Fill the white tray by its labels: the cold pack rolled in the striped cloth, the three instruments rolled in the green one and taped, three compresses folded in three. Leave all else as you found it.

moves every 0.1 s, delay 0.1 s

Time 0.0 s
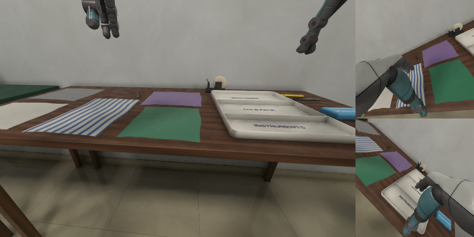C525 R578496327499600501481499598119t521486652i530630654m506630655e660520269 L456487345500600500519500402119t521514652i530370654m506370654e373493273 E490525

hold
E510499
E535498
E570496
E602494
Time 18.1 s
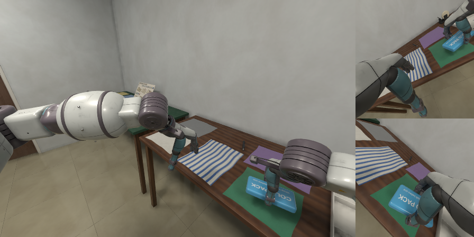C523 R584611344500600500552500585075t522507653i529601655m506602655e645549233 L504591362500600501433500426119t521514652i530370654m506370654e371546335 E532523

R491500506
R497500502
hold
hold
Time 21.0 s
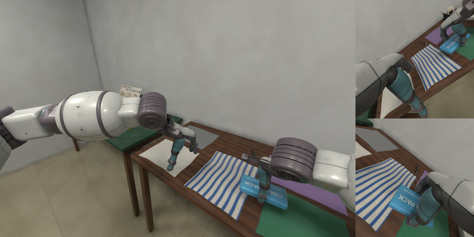C523 R579612347500600501552500586075t521507653i529601655m506602655e643549238 L503591362500600500432500427119t521514652i530370654m506370654e370546334 E532523

B516541486
B515540486
B515539486
B515538487
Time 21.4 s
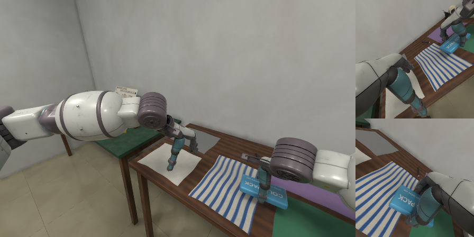C523 R579612347500600501552500586075t521507653i529601655m506602655e644549237 L503591362500600500432500427119t521514652i530370654m506370654e371546332 E532523

L500500499 B514537487
B513535488
B513533488
B512531489
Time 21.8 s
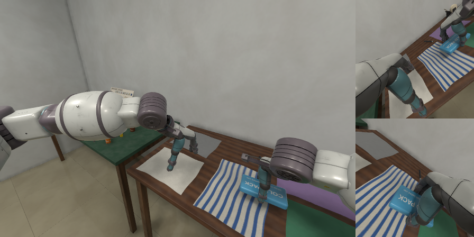C523 R579612347500600501552500586075t521507653i529601655m506602655e643549238 L503591362500600500432500427119t521514652i530370654m506370654e370546334 E532523

B511529490
B510527491
B509525492
B508522492
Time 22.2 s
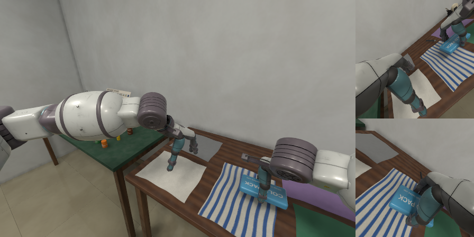C523 R579612347500600501552500586075t521507653i529601655m506602655e644549238 L503591362500600500432500427119t521514652i530370654m506370654e370546333 E532523

B507519493
B506516494
B505513496
B504510497
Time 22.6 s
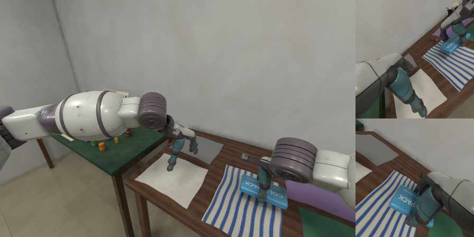C523 R579612347500600501552500586075t521507653i529601655m506602655e643549238 L503591362500600500432500427119t521514652i530370654m506370654e370546334 E532523

Rt501519500i500488499 B503507498
B502504498
hold
hold
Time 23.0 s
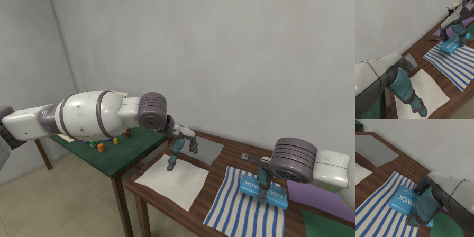C523 R579612347500600501552500586075t521506653i529601655m506602655e643549238 L503591362500600500432500427119t521514652i530370654m506370654e370546334 E532523

hold
hold
hold
E498501
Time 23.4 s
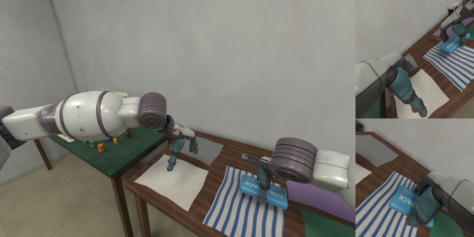C523 R579612347500600501552500586075t521506653i530601655m506602655e643549238 L503591362500600500432500427119t521514652i530370654m506370654e370546335 E532523

E483513
E455536
E423563
E400582
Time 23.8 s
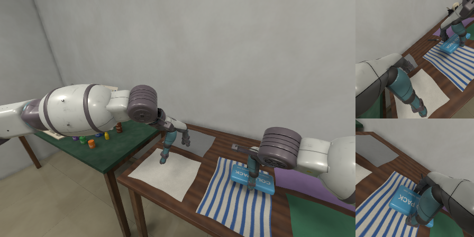C527 R567610354500600501543500590075t521506653i530601655m506602655e641548252 L491589362500600500439500421119t521514652i530370654m506370654e360545322 E526527

E396585
E414571
hold
Rt502520499
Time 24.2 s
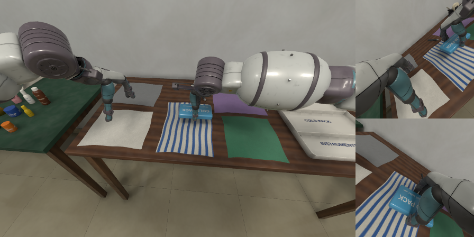C546 R513604373500600500505500600075t521506653i530601655m506602655e621541308 L440583351500600500475500403119t521514652i530370654m506370654e335538263 E503546

hold
hold
hold
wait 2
R497502498 L500501499
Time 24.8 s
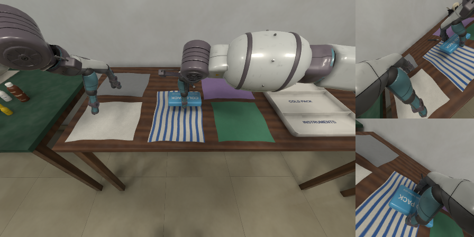C549 R505603374500600500499500600075t522507653i530601655m506602655e617540315 L433582348500600500480500402119t521514652i530370654m506370654e334537255 E500549

R494506496 L501503498t500495501i500503501m500502500
R491511493 L502505497t500499500i500501500m500501500
R489514492 L503507497t500497501i500504501m500505500
R489516492500501500500 L504510496t500495500i500505500m500505500
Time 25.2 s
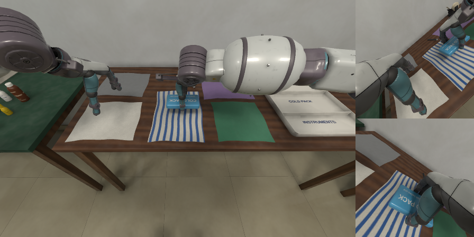C549 R503606372500600500499500600075t522507653i530601655m506602655e615542316 L434583347500600500480500402119t522511652i530373654m506371654e334538255 E500549

R489518493 L505512495t500491501i500508500m500506500
R490519493 L506514494t500489500i500509500m500507500
R493519495500500499500 L506514493t499495500i500505500m500509500
R496519496 L507515493t499495500i500506500m500511500
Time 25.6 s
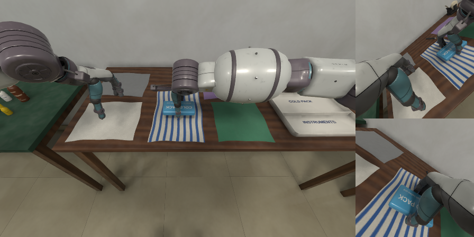C549 R499613370500600500500500600075t522507653i530601655m506602655e612546318 L436588345500600500480500402103t522502653i530381654m506378654e334539255 E500549

R497520497 L507517492t500494500i500507500m500511500
R498519498 L507518492t500491500i500510500m500511500
R499516500 L507518492t500489500i500510500m500511500
R500513500 L506515494t500489500i500511500m500510500
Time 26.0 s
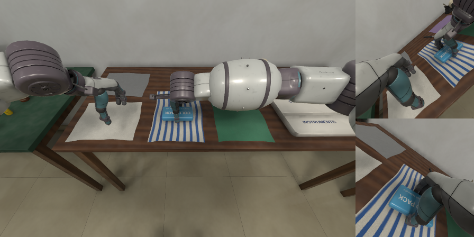C549 R497621369501600500500500600075t522507653i530601655m506602655e609551318 L439594342500600500480500402084t521495653i530390655m506391654e334541255 E500549

R500509499 L505510496t500491500i500505500m500505500
R500504499 L503505497t500497500i500505500m500504500
Rt500519499 Lt500498500
Lt500497500i500504500
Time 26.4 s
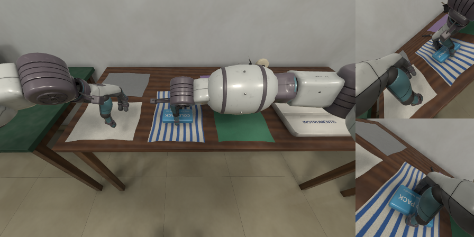C549 R497626368501600500500500600075t522507653i530601655m506602655e609553318 L441599340500600500480500402064t521484653i530400655m506401654e334543256 E500549

Lt501487499i500509499m500505499
R500500500t500515500i500491499m500495499 Lt500499500i500501500m499500500
R500500499t500505500i500497500m500498500 Li500498500m500499500
Rt500499500i500501500m500501500
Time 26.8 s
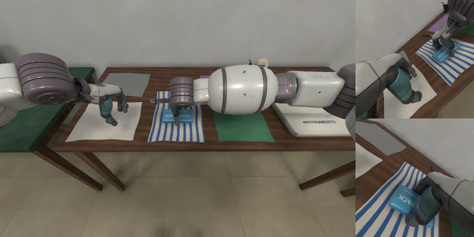C549 R497626368500600500500500600075t521506653i530601655m506602655e609553318 L441599340500600500480500402053t522478653i530405654m506403654e334543256 E500549

hold
R500499499i500501500m500501500 L500500500
Rt500499500i500501500m500501500
Rt500497500i500503500m500503500
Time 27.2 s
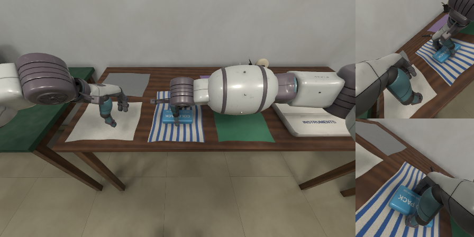C549 R497626368500600500500500600079t521504653i530603655m506603655e609553318 L441599340500600500480500402060t521482653i530402654m506402654e334543256 E500549

Rt500494500i500509500m500509500
Ri500511500m500510500
Rt500498500i500508500
Rt500502500i500502500m500503500 Lt500499500
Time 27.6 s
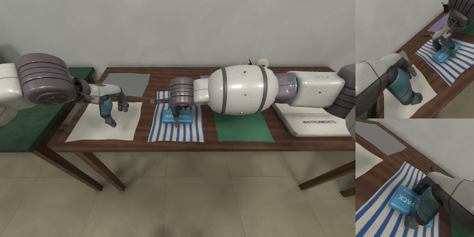C549 R497626368500600500500500600094t521499653i530613655m506613655e609553318 L441599340500600500480500402060t521482653i530402654m506402654e334543256 E500549

R500497500t500503500 Li500501500m500501500
R500491500t500502500i500501500 L501501500i500500501m499500500
R501484500t500503501i500499500 L502502500i500500501m499500500
R501479500500501500500t500506501i500497501m500498500 L504504500t500493500i500504500m500502500
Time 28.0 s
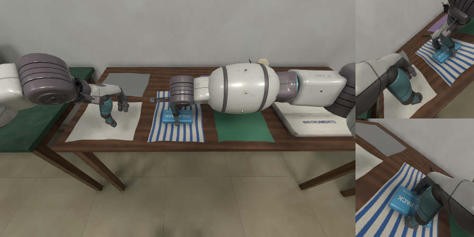C549 R497623368500600500500500600093t521501653i530614655m506614655e609553318 L441599340500600500480500402059t521481653i530402655m506402654e334543256 E500549

R502480499499500500500t500502500i500499500m500499500 L506505500t500498500i500502499
R502486498499499500500t500499500i500501500m500500499 L509507500i500502499m501501500e505499510
R505491496500497500500t500502500i500498500m500499500 L512508500t501492499i500506499m500503500
R509495492500496500500t500500499i500500499 L515509500t500499500i500501500m500501500
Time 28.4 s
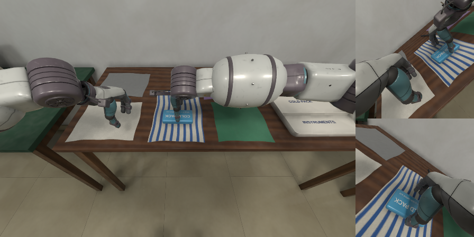C549 R498617367500600500500500600089t521504654i530613655m506613654e611549318 L444602340500600500480500402054t521479653i530405654m506404654e335544259 E500549

R514498487500496500500t500504499i500497499m500495500 L519511500t500498500i500503500m500504500
R518498484500496500500t500503500i500497500m500495500 L522512500t500496500i500503500
R519498481500495500500t500506500i500493500m500492500 L525513500t500499500i500500501m500501500
R520499480499495500500t500506500i500493500m500495500e525495483 L526513500t500501500
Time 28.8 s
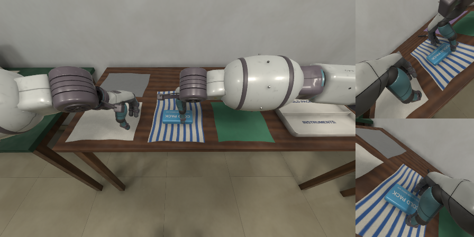C549 R504615362501600501494500600081t522508653i530610654m506609655e617548314 L452607340500600500480500402045t522473653i530409654m506408654e339546266 E500549

R519499480499495501500t500508500i500492500m500493500e524495482 L526513500t500495499i500503500m500503500
R518499480500495500500t500505500m500495500 L525514500t500499500i500503500m500501500
R516501481500496500500t500506500i500495500m500492500 L523514500t500501500i500502499e516507523
R513503482499496500500i500495500 L522514500t500496500i500504500m500501500
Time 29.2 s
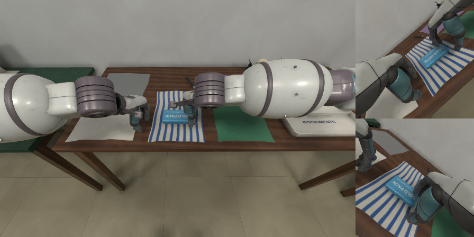C549 R512615354500600501486499599065t522515653i530601655m506601655e627546307 L462612340500600499480499402041t522471653i529411655m506409654e345551277 E500549

R511506484499497500500t500506500i500492500m500495500 L520514501t500500501i500502500
R510509484500497500500t500508500i500495500m500495500 L520516501t500501500i501500500m500501500
R508513485500497500500t500510500i500495500m500495500 L518516501t500494499i500504499m500503500
R508515486499497500500t500503500i500495500m500495500 L518515500t500499500i500501500m500501500
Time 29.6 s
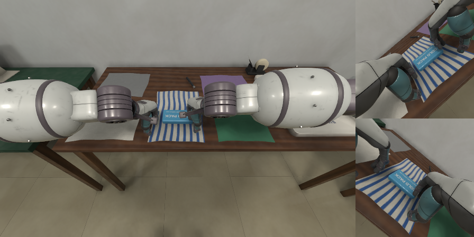C549 R516618347500600501482499598051t522523653i530594655m506594655e634547301 L471618341500600499480499402040t522472653i530413654m506410654e352554285 E500549

R506513488499498500500t500503500m500495500 L514512500501500500500t500501500i500499500
R504511491500498500500t500503500i500495500m500495500 L511510500t500497500i500502500m500501500e510505510
R502506495i500496500 L506505501t500501500i500500501
Rt499500500i500499500m500499500 L502502500t500498500i500501500m500501500
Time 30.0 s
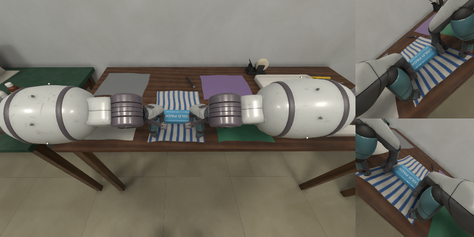C549 R519623342500600500478500598040t522527653i529588655m506588655e637550298 L476623341500600500480500402035t522469653i530415654m506411654e356558291 E500549

R500500500t500505499i500496499m500497499 L500500500t500502500i500499500m500502500
Rt500501500i500499500m500499500
Rt500503500i500498500m500499500
R500500500t500507499i500495500m500498500 L500501500
R500501499t500499500i500501500m500501500 L500502500
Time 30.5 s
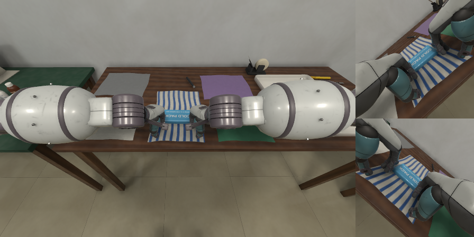C549 R519623342500600500478500598035t522530653i529585654m506586654e638550297 L477623341500600500480500402036t522470653i530414654m506414654e357558291 E500549

R500503499t500498500m500501500 L499503500
R500505499 L500504500501500500500
R500506499501500501500 L500506499
R500506498 L500507499
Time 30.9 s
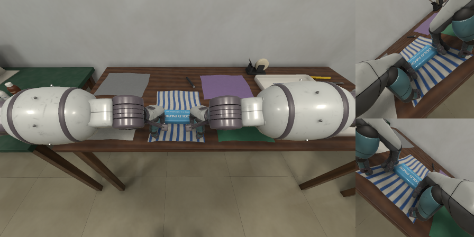C549 R519624342500600500478500598035t522531653i529586654m506586654e638551297 L476624341500600500480500402036t522470653i530414654m506414654e357559291 E500549

R500506498 L500507499501500501500
R500506499501500500500 L500506499
R500505499e498500501 L500506499501500500500
R500504499 L500504500
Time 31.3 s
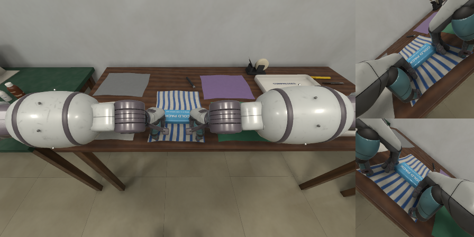C549 R519626341500600502478498598036t521530653i529586654m506586654e638553296 L477627340499600502480502402036t522470653i530414654m506414654e357561291 E500549

L500502500
L500502500
R500501500t500499501
hold
hold
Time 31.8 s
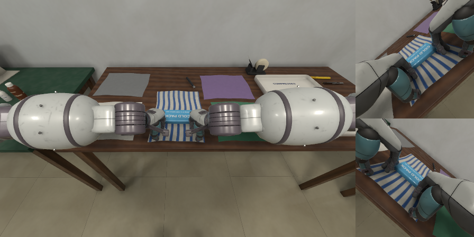C549 R519627341500600502478498598035t521531653i529586654m506586654e638553297 L477628341500600502480502402035t521470653i530414654m506414654e357561291 E500549

R500502500 Lt500501501
R500503500 L500503500
R500504500t500498500 L500504500
R500505500 L499505500
L499506500
Rt501497501 Lt500502500
hold
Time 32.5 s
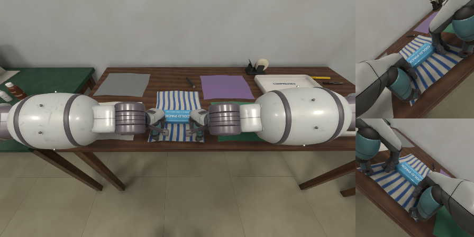C549 R519627341500600502478498598035t521531653i529586654m506586654e638553297 L477628341500600502480502402035t521469653i530414654m506414654e357562291 E500549

Rt501496501 Lt500503500
Rt501497501
R500504501t501499500i500501500 L500504501t500501500m500499500
R500503502t501508498i500496499m500497499 L500503502t500494499i500504499m500502499
R500503503t502518496i500489498m500494498 L500502503t501487497i500509498m500504499
R499502503t503527492i500483496m500491497 L500502503t502477494i500514496m500507498
R499501503t502523493i500485496m500492498 L501502503i500511497
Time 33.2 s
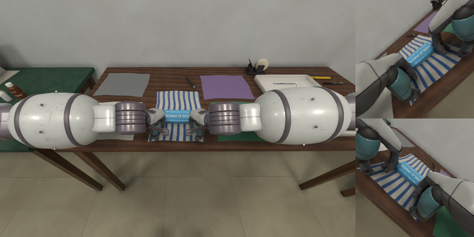C549 R519628342500600502478498598025t522537652i529582653m506583653e637553297 L477628341500600502480502402028t521465652i530418654m506415653e358562291 E500549

R499501502t501516495i500489497m500493499 L501500503t502482494i500512497m500507498
R500500502i500493498m500495499 Lt501489497m500506499
R500500502t498481507i500509504m500504503 L500499502t501492498i500506499m500506499
R500500503t498484506i500506503m500503503 L501500503t501492498i499507498m500505500
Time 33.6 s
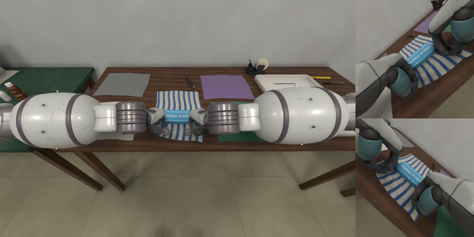C549 R518628342500600502478498598000t523557647i530571651m506574651e637553297 L477628342500600502480502402000t523445647i530430651m506423651e358562291 E500549

R499500503i500503503m500500503 Lt501491497i499509497m500505499
R499501503t500497502i500499501m500497501 L501501503t501490497i500510497m500505500
Ri500498501m500497501 L500501503t501489497i500511497
R500502502m499500500 L500500503t502489496i500512496m500503500
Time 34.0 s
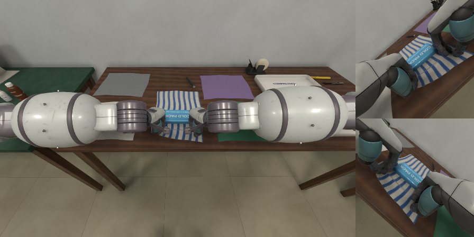C549 R518627344500600502478498598010t521544652i529574654m506574654e637553298 L477628343500600502480502402000t523444647i529430652m506430651e358562292 E500549

R500502503t502512497i500493498m500496499 L500500503t502488495i499513495m500503499
R500502503t503523492i500486495m500492497 L501500503t502487494i499514495m500504499
R500502503t503527489i500483493m501490496 L501501503
R500501502
